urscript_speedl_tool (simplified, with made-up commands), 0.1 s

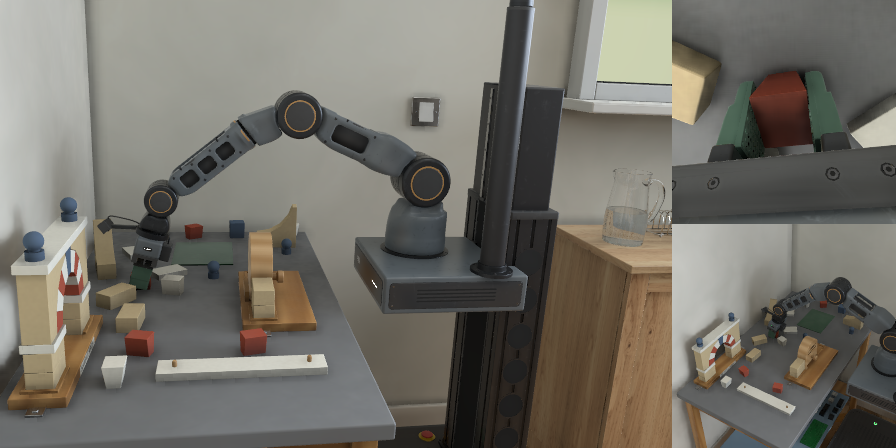R -404 489 1319, -26 96 -4, -17 0 99, 33. Base. Camera 510, 1 25 97, 100 -5 0

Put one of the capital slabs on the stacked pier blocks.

speedl(in_tool([0.000, 0.000, 0.000, 0.00, 0.00, 0.00]), a=5)
rq_move(126)
set_base([0.000, 0.000, 0.00])
